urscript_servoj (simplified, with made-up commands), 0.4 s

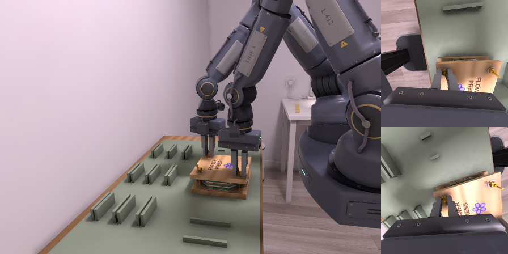R joints -37 52 -27 98 3 40 -57, 464 -66 909, -1 0 -100, -96 29 0, 14. L joints -46 44 -24 121 -4 27 -71, 351 60 909, 0 0 -100, 98 -18 0, 13. Torso joints 573. Base. Camera 299 776 1252, 25 -93 -28, -97 -24 -5
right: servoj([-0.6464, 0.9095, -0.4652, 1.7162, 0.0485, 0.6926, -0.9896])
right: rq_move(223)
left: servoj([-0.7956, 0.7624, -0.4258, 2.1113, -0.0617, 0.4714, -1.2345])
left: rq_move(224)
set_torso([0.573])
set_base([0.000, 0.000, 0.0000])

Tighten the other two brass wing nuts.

right: servoj([-0.6525, 0.9099, -0.4702, 1.7174, 0.0553, 0.6863, -0.9710])
right: rq_move(182)
left: servoj([-0.7893, 0.7591, -0.4148, 2.1174, -0.0660, 0.4639, -1.2507])
left: rq_move(180)
set_base([0.000, 0.000, -0.0001])
